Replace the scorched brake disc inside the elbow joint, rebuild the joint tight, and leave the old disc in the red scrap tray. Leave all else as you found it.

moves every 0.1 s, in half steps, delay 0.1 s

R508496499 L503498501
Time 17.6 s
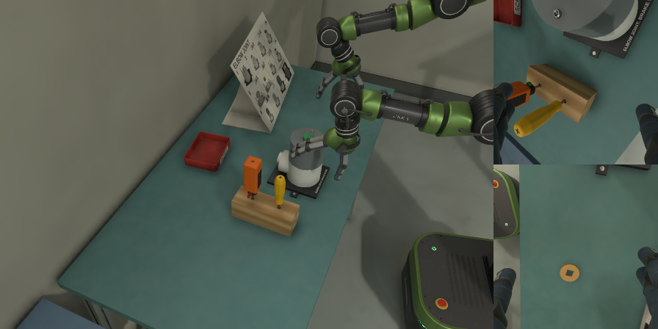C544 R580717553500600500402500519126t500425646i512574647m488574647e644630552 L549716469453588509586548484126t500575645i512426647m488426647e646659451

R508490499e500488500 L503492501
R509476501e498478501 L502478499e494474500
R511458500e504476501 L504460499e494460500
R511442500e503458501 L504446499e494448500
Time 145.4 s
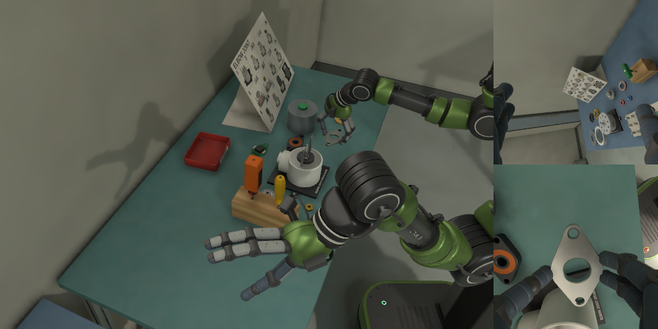C544 R574743528502600498580497440048t500468645i512532646m488532647e665683482 L495642335408532476531595508126t500575645i512426647m488426647e601666362

R512590509503510501500
R508576504
R504556501501504502500
R503540501
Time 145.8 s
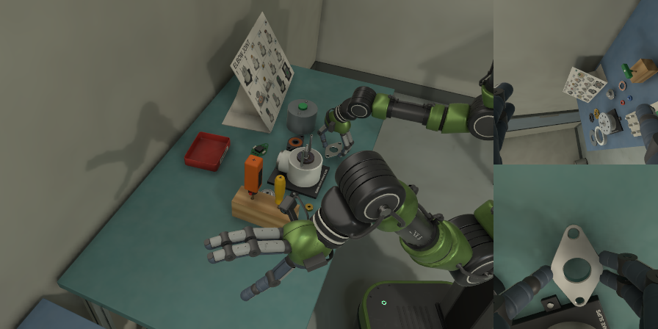C544 R575757529502600499577498437048t500468645i512532646m488532647e664683482 L495642335408532476531595508126t500575645i512426647m488426647e601666362

R503522501
R502510499500500500500
hold
R500498500
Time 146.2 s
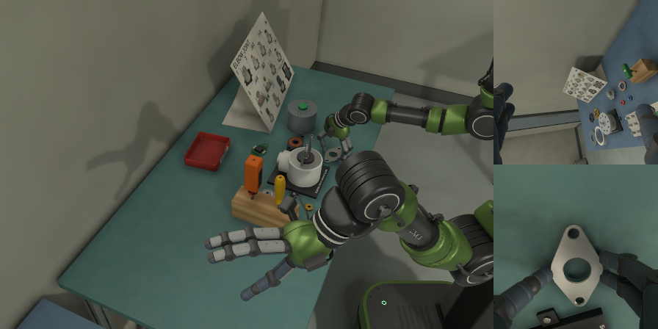C544 R575760529502600499577498436048t500468645i512532646m488532647e664684482 L495642335408532476531595508126t500575645i512426647m488426647e601666362

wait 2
Rt500513497i500489498m500489498
Rt500499500i500499500m500499500
Rt500498500i500501500m500501500
Rt500498500i500503500m500503500
Rt500498500i500504500m500504500
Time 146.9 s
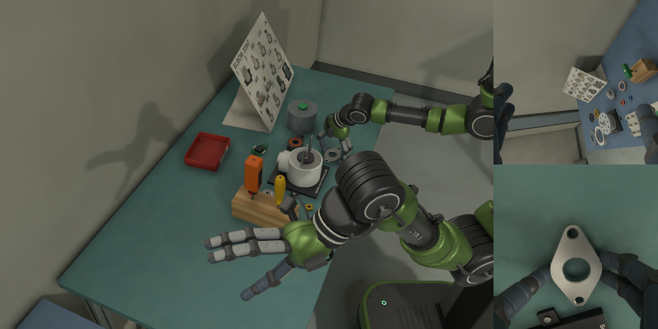C544 R575760529502600499577498436052t500465645i512534646m488534647e664684482 L495642335408532476531595508126t500575645i512426647m488426647e601667362

Rt500497500
Rt500498500
Rt500498500m500502500
R503494501m500501500
R503486501t500499501i500501500
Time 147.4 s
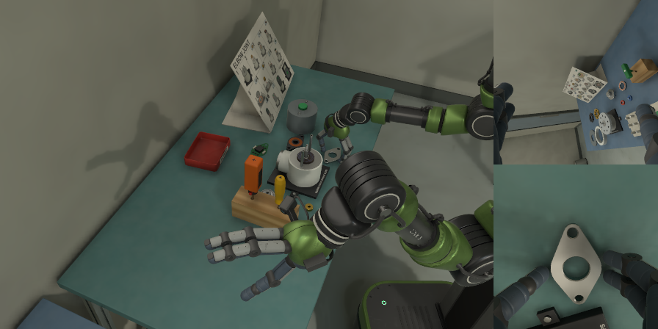C544 R575760529502600499577498436058t500462645i512537646m488537647e664684482 L495642335408532476531595508126t500575645i512426647m488426647e601667362

R502474499
R502466499
R499446498
R497420497
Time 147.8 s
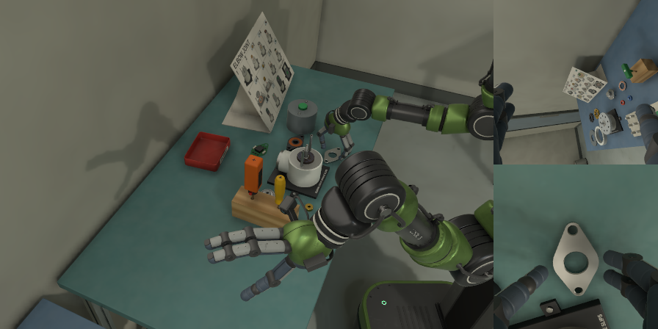C544 R575755529502600499577498436059t500461646i512538646m488537647e665683482 L495642335408532476531595508126t500575645i512426647m488426647e601667362

R490396489
R479382478
R466382465
R453388453
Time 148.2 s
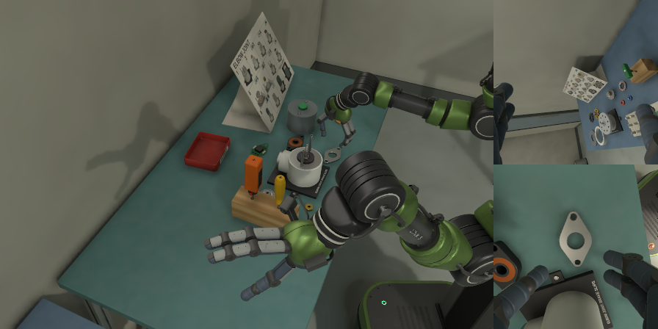C544 R572736526501600499577498436059t500461646i512538646m488537647e665683483 L495642335408532476531595508126t500575645i512426647m488426647e601667362

R440402441
R429414432
R422430426
R419446423
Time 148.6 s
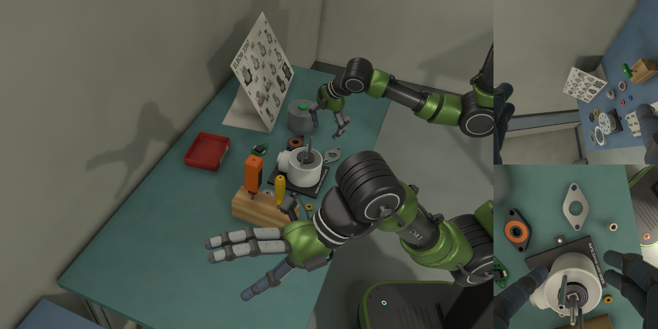C544 R560721515502600499577498436059t500461646i512538646m488537647e655684486 L495642335408532476531595508126t500575645i512426647m488426647e601666362

R425468427
R440490439
R459504457
R479512478
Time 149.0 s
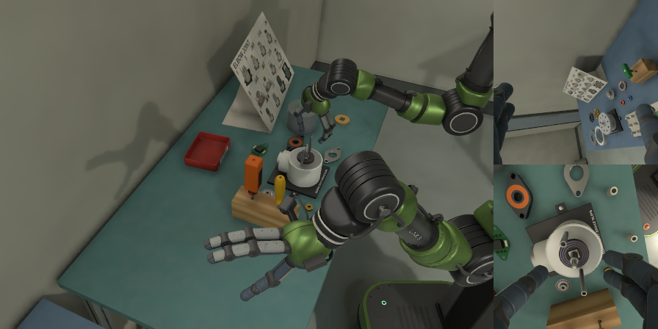C544 R548717504502600499577498436059t500461646i512538646m488537647e645683487 L495642335408532476531595508126t500575645i512426647m488426647e601667362

R493512492
hold
hold
hold
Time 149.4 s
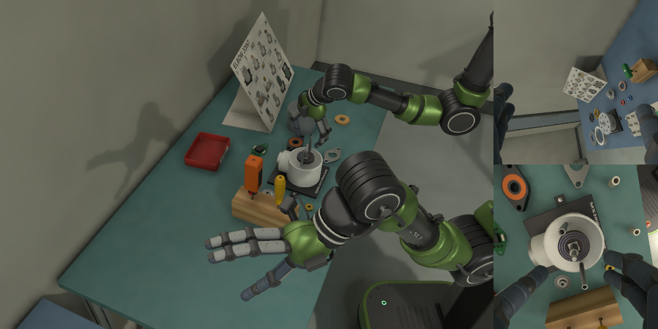C544 R547719503502600499577498436059t500461646i512538646m488537647e644683487 L495642335408532476531595508126t500575645i512426647m488426647e601667362

R503500501
hold
R503502501t500504500i500496500m500496500
R503516501t500505500i500495500m500495500
R503534501t500501500i500499500m500499500
R503550501501500502500t500506499i500496500m500495499
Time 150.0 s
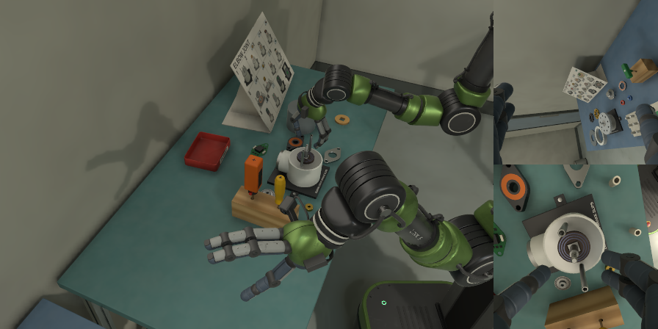C544 R547722503502600499577498436052t500465646i512534647m488534647e645683487 L495642335408532476531595508126t500575645i512426647m488426647e601667362

R503560501t500501500i500498500m500498500
R503558501t500507498i500495499m500494499
R503552501t500499500i500499500m500500501
R503544501m500501500
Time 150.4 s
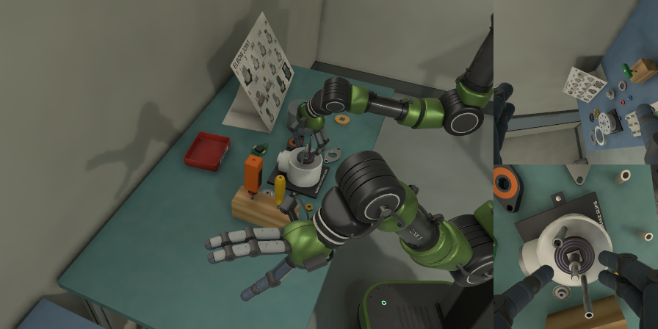C544 R547731503501600499577498436045t500469645i512531646m488530646e646684487 L495642335408532476531595508126t500575645i512426647m488426647e601667362

R503538501
R503524501
R502512499
hold
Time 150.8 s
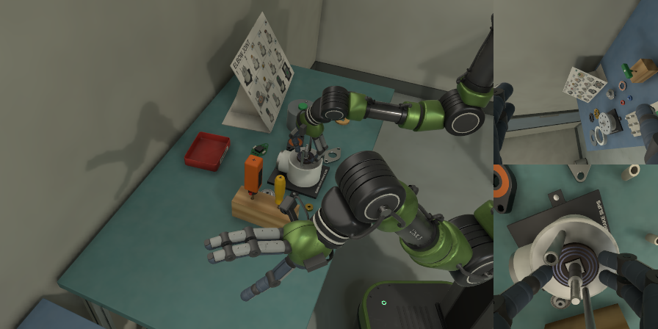C544 R547737503501600499577498436049t500467645i512532646m488532646e647684487 L495642335408532476531595508126t500575645i512426647m488426647e601667362

hold
hold
Ri500496500m500496500
Ri500495500m500495500
hold
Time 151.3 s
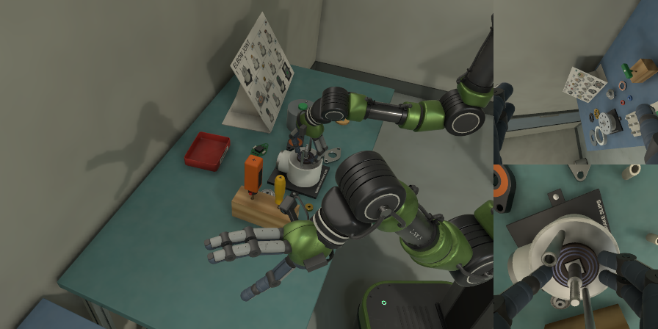C544 R547737503501600499577499436046t500466645i512530647m488530647e647684487 L495642335408532476531595508126t500575645i512426647m488426647e601667362

Ri500495500m500495500
Ri500495500m500495500
Ri500495500m500495500
Ri500495500m500495500
Ri500495500m500495500
Rt500504499i500497499m500497499
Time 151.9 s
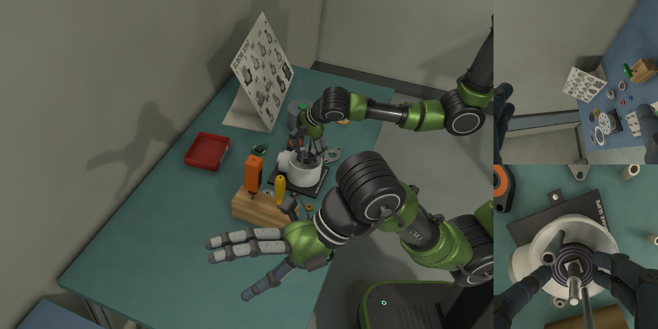C544 R548736503501600499577498436042t500466645i512525647m488525647e647684487 L495642335408532476531595508126t500575645i512426647m488426647e601667362

Rt500511498i500492498m500492498
Rt500518496i500487496m500487496
Rt500516496i500486496m500486496
Ri500486495
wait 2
R501498502
R501496502
R503494501
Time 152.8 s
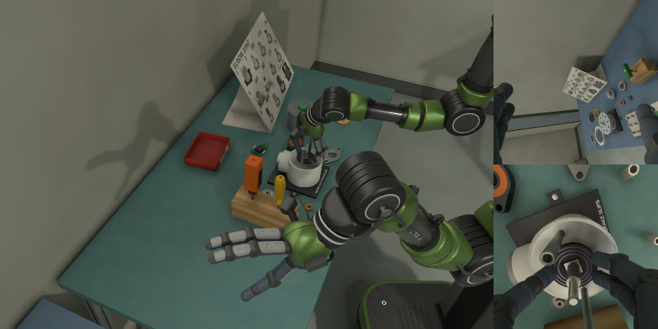C544 R548736503501600499577498436037t500471644i512525647m488525647e647684487 L495642335408532476531595508126t500575645i512426647m488426647e601667362

R502490499
R502478499
R500466500
R501454502
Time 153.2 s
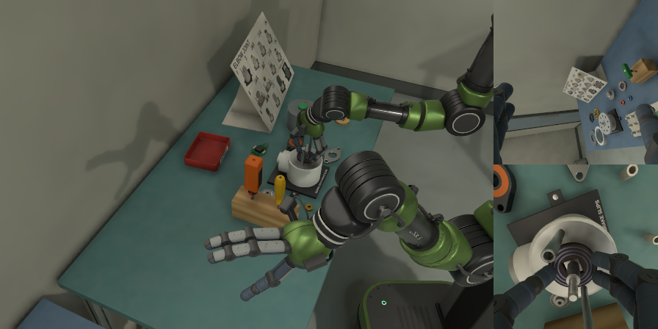C544 R548734502501600499577499436037t500471644i512524647m488524647e647684487 L495642335408532476531595508126t500575645i512426647m488426647e601667362

R503448501
R503446501
R503444501
R503444501
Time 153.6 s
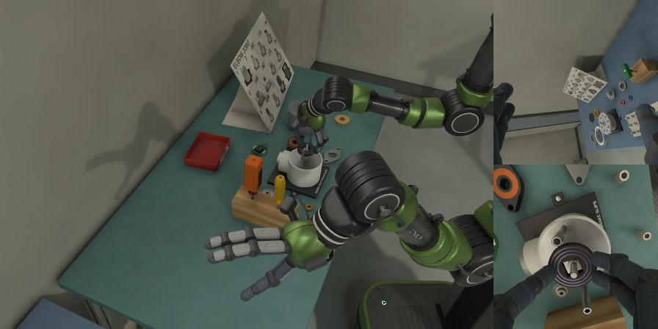C544 R547726503501600499577499436037t500471645i512524647m488524647e646684487 L495642335408532476531595508126t500575645i512426647m488426647e601667362

R501446502
R488454513500502500500
R470466528
R447488549500506500500
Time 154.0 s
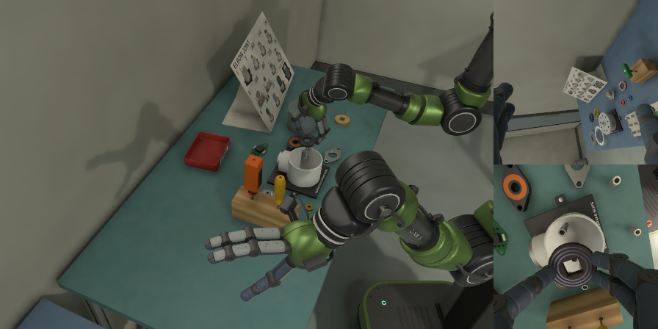C544 R546717504501600499577499436037t500471645i512524646m488524647e642683487 L495642335408532476531595508126t500575645i512426647m488426647e601667362

R431510563499508498500
R422528573500510500500
R419540576500510500500
R421548575501510502500
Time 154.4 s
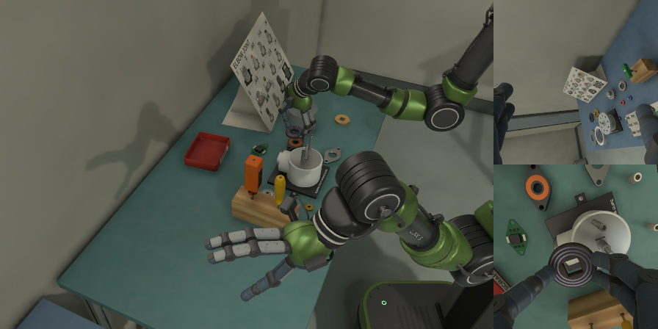C544 R534719514502600499574498433037t500471645i512524646m488524647e629680491 L495642335408532476531595508126t500575645i512426647m488426647e601667362

R420552573501510502500
R423556570501510502500
R426560567501510502500
R434562560501508502500
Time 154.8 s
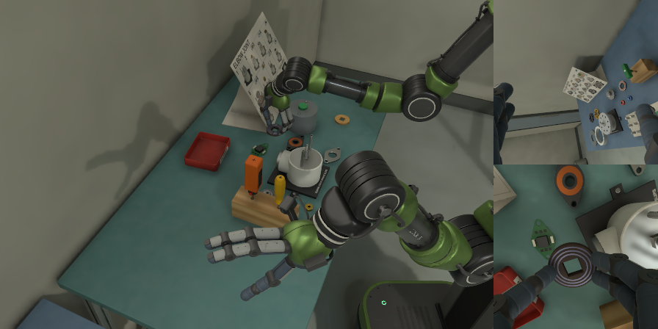C544 R520729527502600498570497428037t500471645i512524646m488524647e614674496 L495642335408532476531595508126t500575645i512426647m488426647e601667362

R446562549501506502500
R462554537501506504500
R478544523
R491528510
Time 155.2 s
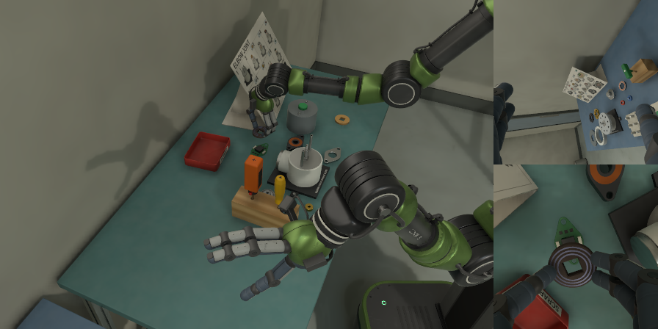C544 R511739535501600498567498425037t500471645i512524646m488524647e604668501 L495642335408532476531595508126t500575645i512426647m488426647e602667362

hold
hold
hold
hold
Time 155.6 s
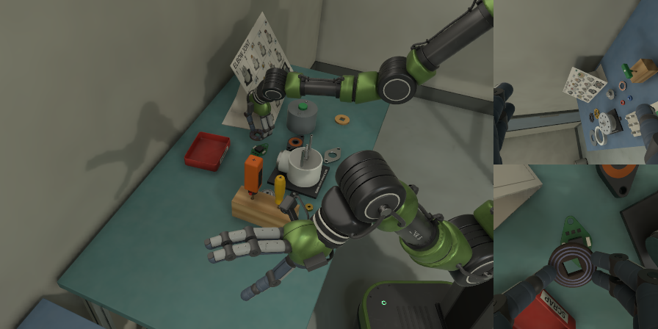C544 R510742536500600499566499425037t500471645i512524646m488524647e603667501 L495642335408532476531595508126t500575645i512426647m488426647e602667362

B502501500
B510502500
B520504499
B530505499
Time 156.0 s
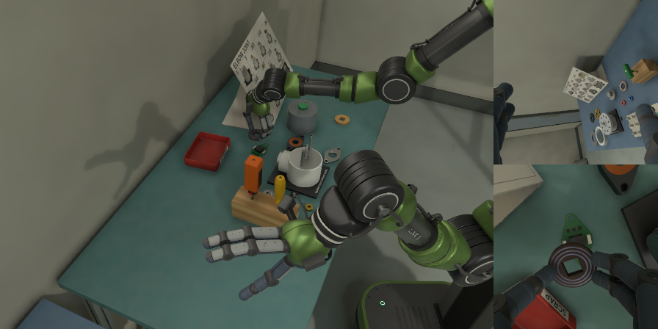C544 R507741536500600499566499425037t500471645i512524646m488524647e599667500 L492641334408531476530595508126t500575645i512426647m488426647e597667362

B537507499
B543508499
B546509499
B547509499
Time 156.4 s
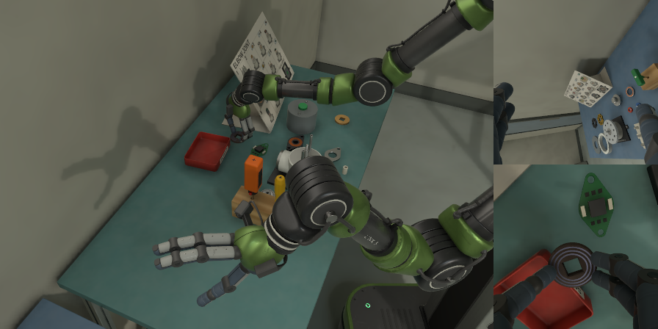C544 R488742533500600499566499425037t500471645i512524646m488524647e581667497 L472642332408532477531595508126t500575645i512426647m488426647e579666359

R508496499500500500500 B545509499
B540508499
B533506499
B525504500
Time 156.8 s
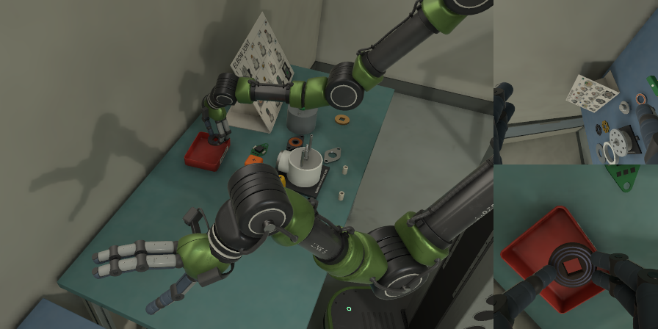C544 R471742530501600499566499425037t500471645i512524646m488524647e565667494 L454642329408532477531595508126t500575645i512426647m488426647e562667356

B516503500
hold
hold
hold
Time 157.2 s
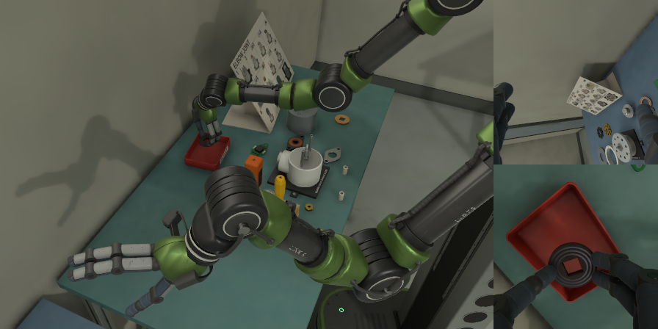C544 R467742529501600499566499425037t500471645i512524646m488524647e561668493 L450642328408532477531595508126t500575645i512426647m488426647e558667355

R503496501
hold
hold
hold
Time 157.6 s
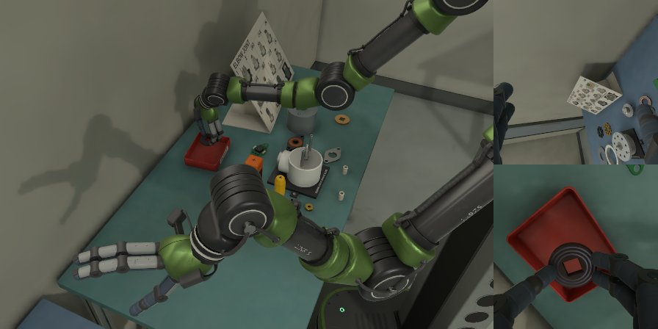C544 R467742529501600499566499425037t500471645i512524646m488524647e560667494 L451642328408532477531595508126t500575645i512426647m488426647e558667355

hold
hold
hold
hold
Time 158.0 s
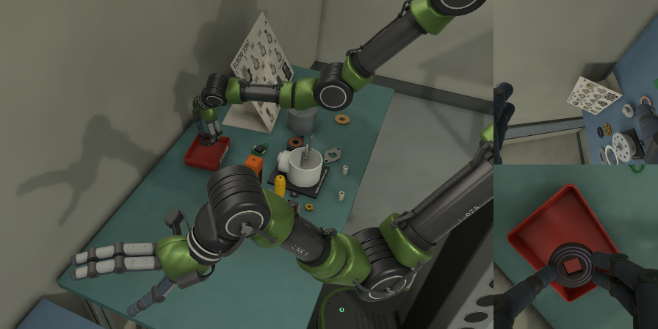C544 R467742529501600499566499425037t500471645i512524646m488524647e560667494 L451641328408532477531595508126t500575645i512426647m488426647e558667355

hold
R495504498
R488508496
R490514497
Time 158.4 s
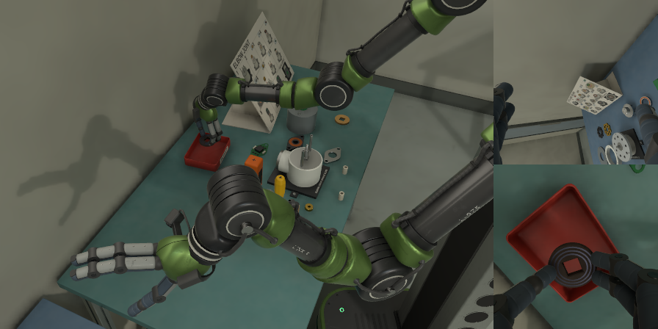C544 R466743529501600499566498425037t500471645i512524646m488524647e559666494 L450642328408532477531595508126t500575645i512426647m488426647e558667355

R495518498500498500500
R499516498
hold
hold
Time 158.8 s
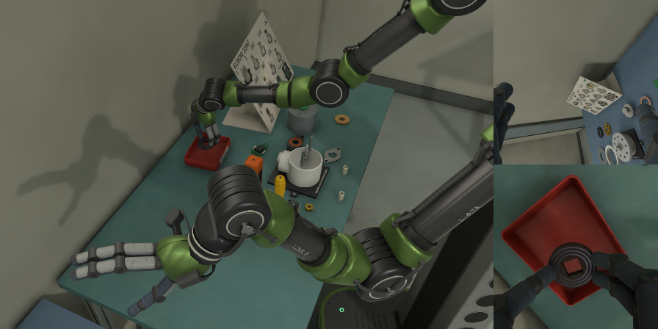C544 R465746529501600498566498425037t500471645i512524646m488524647e557665494 L451642328408532477531595508126t500575645i512426647m488426647e558667355

hold
hold
R503504508
R504512516501500502500
R504524516
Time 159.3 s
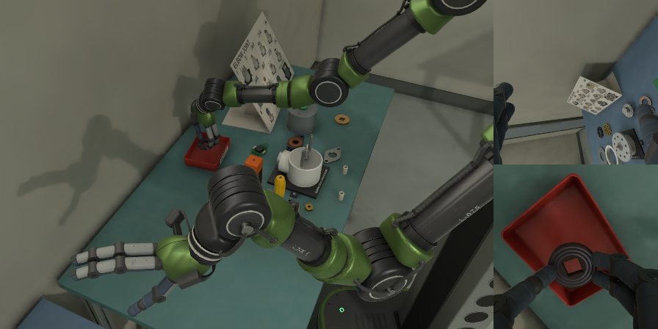C544 R465746530501600499566499425037t500471645i512524646m488524647e556664495 L451642328408532477531595508126t500575645i512426647m488426647e558667355

R503536509
R502544506501502502500
R501546504
R503540501
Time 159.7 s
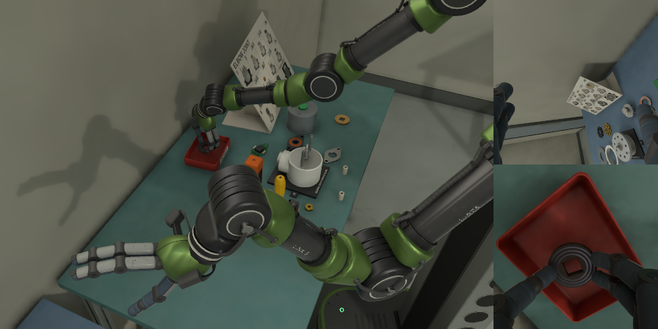C544 R465754531500600499566499425037t500471645i512524646m488524647e552660497 L451642328408532477531595508126t500575645i512426647m488426647e558667355

R504528499
R506514498
R506504498
hold
